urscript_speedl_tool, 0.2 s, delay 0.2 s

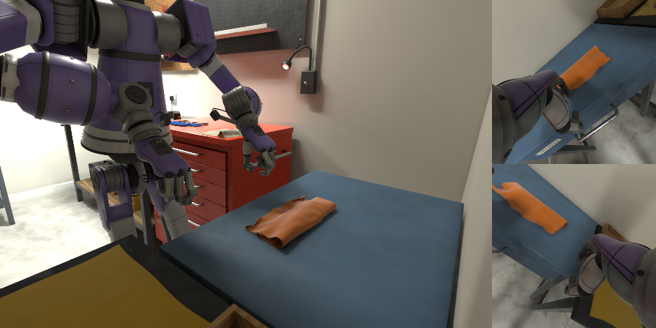R -142 234 498, 0 100 0, 80 0 -60, 15, tips 18 26 106, 17 68 107, 6 44 74, -10 40 66. L 35 235 694, 0 100 0, -68 0 73, 15, tips 17 -26 106, 17 -68 108, 6 -44 74, -10 -40 66. Base. Camera 1156, 0 28 96, 100 -1 0

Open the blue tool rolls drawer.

speedl(in_tool([0.000, 0.000, 0.000, 0.00, 0.00, 0.00]), a=5) # right
rq_move(214) # right
set_thumb([0.000, 0.000, 0.000]) # right
set_index([0.000, 0.000, 0.000]) # right
set_middle([0.000, 0.000, 0.000]) # right
set_ring([0.000, 0.000, 0.000]) # right
speedl(in_tool([0.000, 0.000, 0.000, 0.00, 0.00, 0.00]), a=5) # left
rq_move(214) # left
set_thumb([0.000, 0.000, 0.000]) # left
set_index([0.000, 0.000, 0.000]) # left
set_middle([0.000, 0.000, 0.000]) # left
set_ring([0.000, 0.000, 0.000]) # left
set_base([-0.122, -0.071, -0.01])
